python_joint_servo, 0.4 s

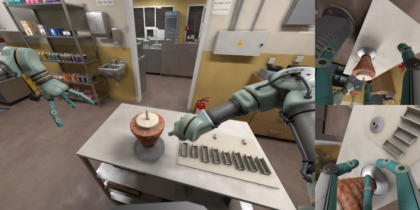R joints 109 29 -125 128 71 -85 -29, 525 -139 189, 63 -4 -78, -75 24 -62, 46, tips 0 -31 146, 27 15 146, -27 16 146. L joints 109 53 -98 70 -99 115 22, 545 352 332, -1 -38 -93, 76 59 -25, 142, tips 0 82 147, 71 -41 147, -71 -41 147. Torso joints 436. Base. Camera 115 -3 649, 82 -4 -57, -5 -100 0
right.servo_j([1.909, 0.507, -2.186, 2.231, 1.246, -1.477, -0.501])
right.gripper.move(0.046)
right.move_thumb(0.000, -0.031, 0.146)
right.move_index(0.027, 0.015, 0.146)
right.move_middle(-0.027, 0.016, 0.146)
left.servo_j([1.909, 0.924, -1.716, 1.222, -1.722, 2.010, 0.376])
left.gripper.move(0.142)
left.move_thumb(0.000, 0.082, 0.147)
left.move_index(0.071, -0.041, 0.147)
left.move_middle(-0.071, -0.041, 0.147)
torso.move(0.436)
base.move(0.000, 0.000, 0.000)

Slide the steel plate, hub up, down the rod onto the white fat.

right.servo_j([1.873, 0.587, -2.175, 2.013, 1.377, -1.278, -0.754])
right.move_thumb(0.000, -0.030, 0.146)
right.move_middle(-0.026, 0.016, 0.146)
left.servo_j([1.909, 0.922, -1.716, 1.221, -1.722, 2.010, 0.376])
